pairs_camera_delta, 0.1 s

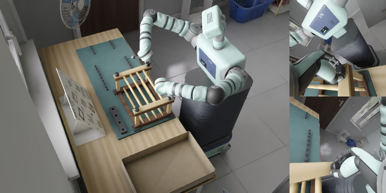R 19 -214 1867, -2 64 77, 32 -72 61, 20, tips 12 24 104, 18 56 105, 3 56 105. L 152 2 1688, -2 64 77, -55 63 -54, 20, tips 13 -23 104, 18 -56 105, 4 -54 105. Base. Camera 1489, 1 -64 -76

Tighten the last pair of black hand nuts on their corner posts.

R: position x=+0 y=+0 z=+1 rotation rx=-0.9 ry=+18.1 rz=+21.3 grip=-15 thumb thumb_x=+2 thumb_y=+17 thumb_z=-6 index index_x=-1 index_y=-12 index_z=-4 middle middle_x=+0 middle_y=-7 middle_z=-2 | L: position x=+0 y=-1 z=+2 rotation rx=-0.9 ry=+18.5 rz=+21.7 grip=-15 thumb thumb_x=+1 thumb_y=-16 thumb_z=-5 index index_x=+0 index_y=+12 index_z=-4 middle middle_x=+0 middle_y=+5 middle_z=-1
